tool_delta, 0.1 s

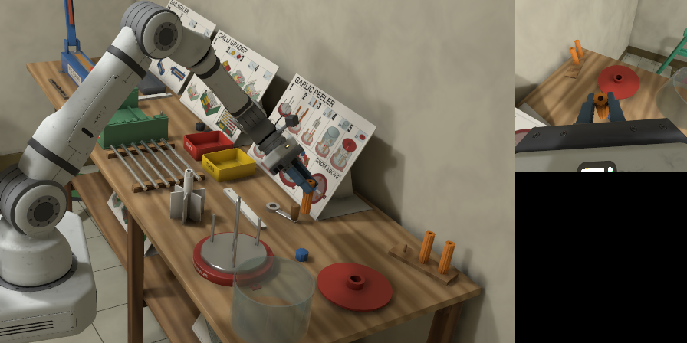R 195 745 1357, 72 59 -37, -44 -3 -90, 22. Camera 933, 4 47 88, 100 -9 0

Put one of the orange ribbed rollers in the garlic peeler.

R476533459497501503478
